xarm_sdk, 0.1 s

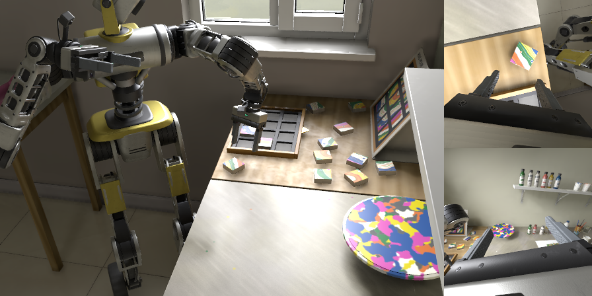R 432 -43 532, 65 76 -7, 74 -60 31, 110. L 194 338 69, 16 -27 -95, -86 -52 0, 76. Base. Camera 1419 -150 946, -79 26 -56, 35 94 -6
right.set_servo_cartesian([432.1, -42.8, 532.1, 102.7, -71.4, 127.4])
right.set_gripper_position(850)
left.set_servo_cartesian([194.3, 337.7, 68.8, -179.9, -18.4, -58.8])
left.set_gripper_position(589)
base.move(0.0, 0.0, 0.0)

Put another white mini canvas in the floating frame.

right.set_servo_cartesian([432.1, -43.1, 532.1, 102.6, -71.4, 127.5])
left.set_servo_cartesian([209.3, 309.3, 61.9, -180.0, -16.9, -66.8])
base.move(-0.2, 0.0, 0.0)
